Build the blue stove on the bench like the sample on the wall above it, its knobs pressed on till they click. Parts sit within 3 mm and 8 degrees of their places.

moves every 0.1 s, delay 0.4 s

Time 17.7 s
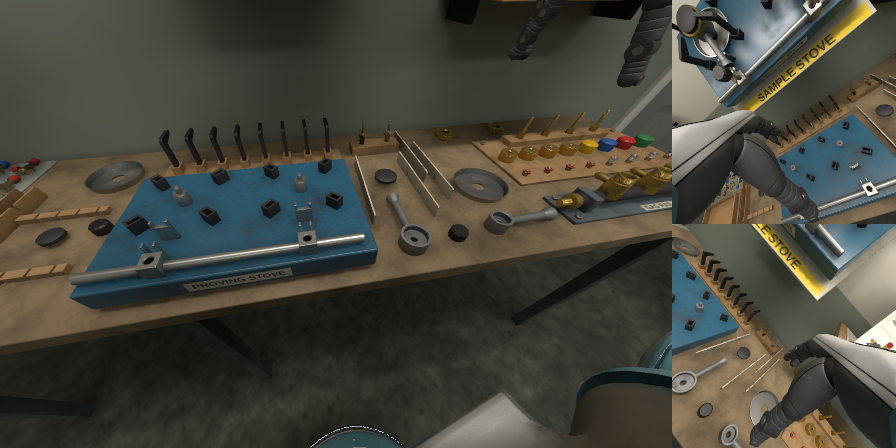C548 R569515325500600500461500592096t515488623i521606624m504606625e624520288 L479494301500600500539500408096t515512623i521394624m504394625e434478243 E477548

hold
Lt500501499i500498499
Lt500508497i500491496m500495498
Lt499515492i500485491m500486492
Lt500520487i500479485m500484489
Lt501517486i500484487m500485488
Lt499510491i500490491
Lt500504495i500495495m500492493
Li500498498m500495496
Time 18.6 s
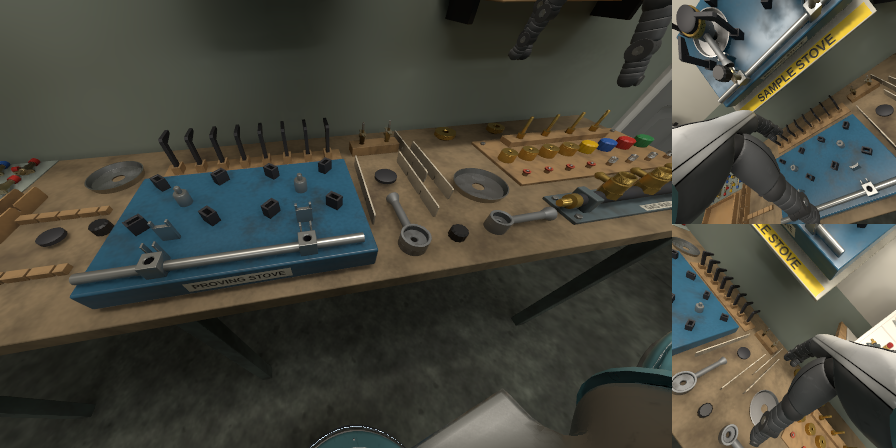C548 R569515325500600500461500592096t515488623i521606624m504606625e624520288 L479494301500600500539500408096t515516621i521391623m504391624e434478243 E477548

hold
Rt500499499i500502499
Rt500492497i500509496m500505498
Rt500484491i500518489m500514492
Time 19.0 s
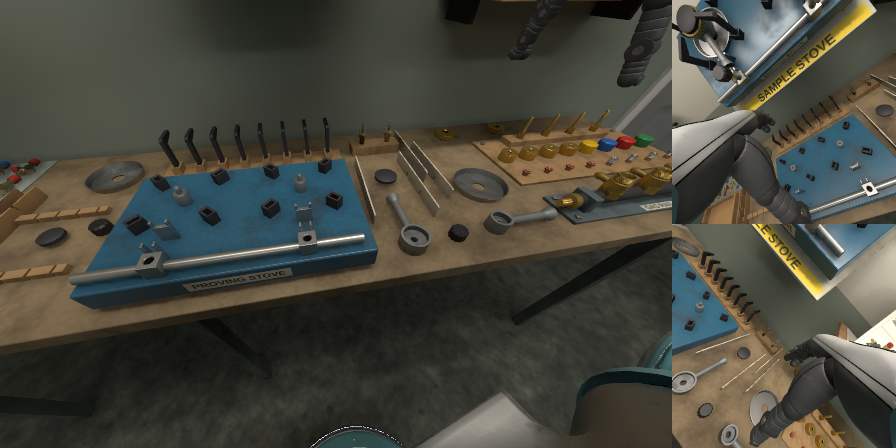C548 R569515325500600500461500592096t515488623i521606624m504606625e624520288 L479494301500600500539500408096t515536607i521371608m504373610e434478243 E477548

Rt500480487i500522486m500517488
Rt498484487i500517486m500518486
Rt500491491i500509491m500512490
Rt500496495
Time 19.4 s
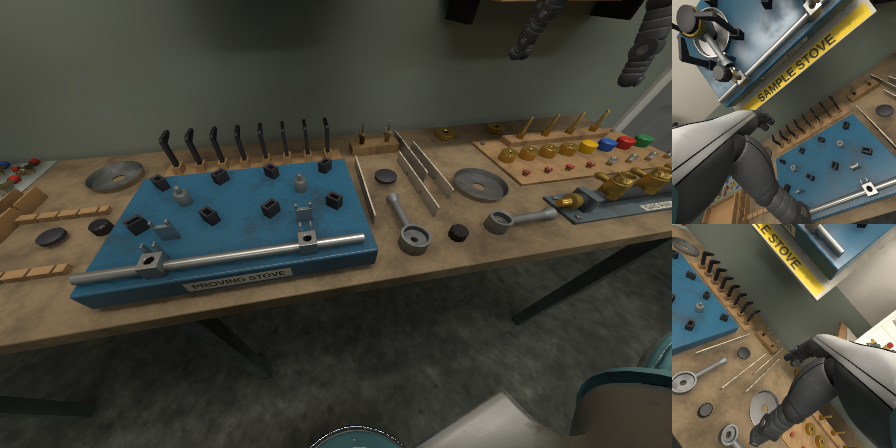C548 R569515325500600500461500592096t515486622i521606624m504607625e624520288 L479494301500600500539500408096t516536606i521370607m504370608e434478243 E477548

Rt501498498
hold
R500501500 L500501500
Re502498498 Le498498500
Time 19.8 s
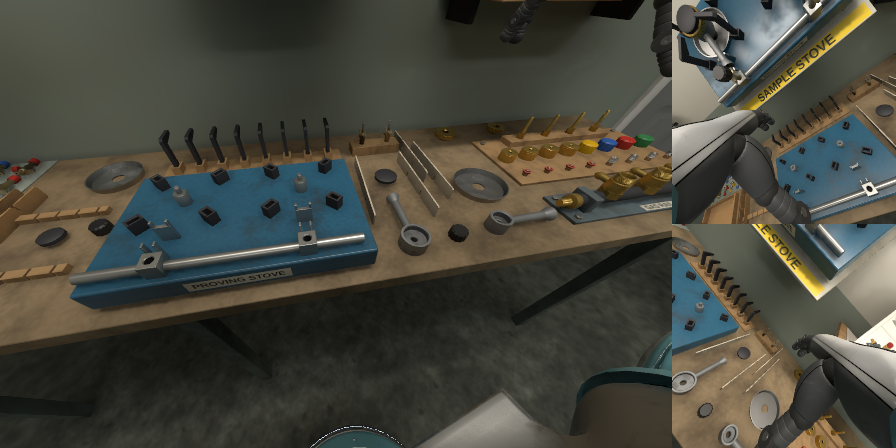C548 R569515325500600500461500592096t514465608i521629608m504628610e624520288 L479494301500600500539500408096t516536606i521370607m504370608e434478243 E477548

R500501501e504496495 L500501501e497495499
Re505494493 Le496492498
Re506493492 Le495490498
Re507491490 Le494488498
Re507489489 Le494488497
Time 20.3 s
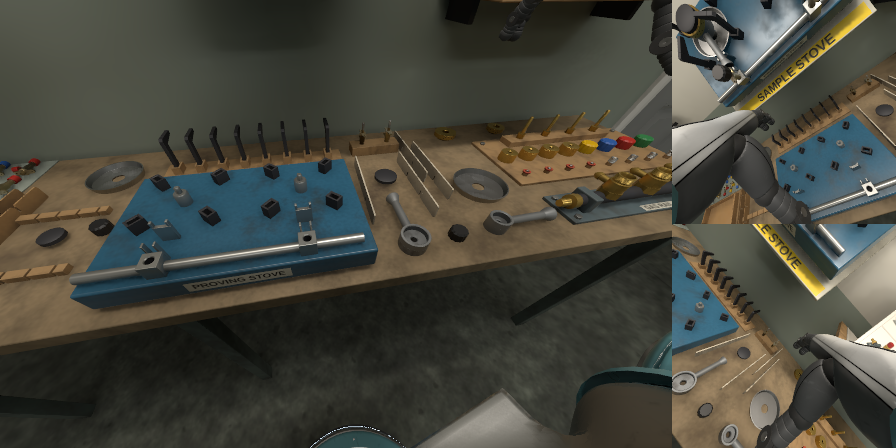C548 R569516325500600500461500592096t515464606i521630607m504630608e625520287 L479494302500600500539500408096t516536606i521370607m504370608e434478243 E477548

Re507489489 Le495488497
Re507489489 Le495488497
R500500500e506489490 L500500500e496487497
Re505490491 Le497489497
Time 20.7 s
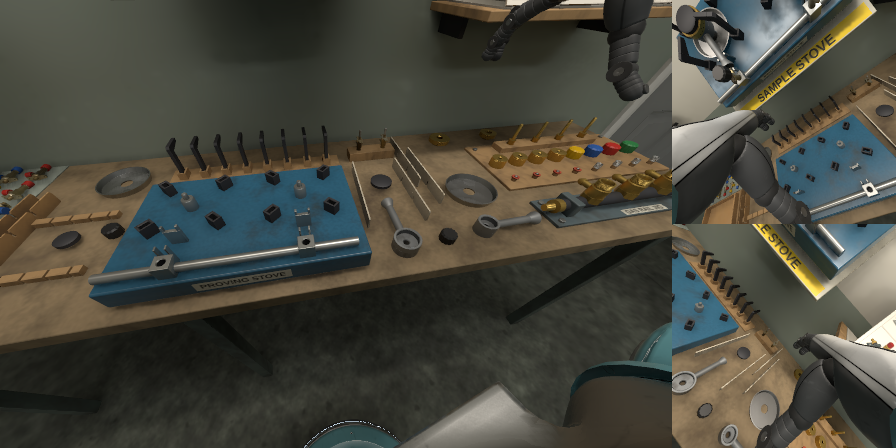C548 R567523329500600500461500592096t515464606i521630607m504630608e625524287 L478501305500600500539500408096t516536606i521370607m504370608e430481246 E477548

Re504491492 Le497491498
R500499500e503493494 L499500500e498493499
Re502495496 L500498500e499495499
hold
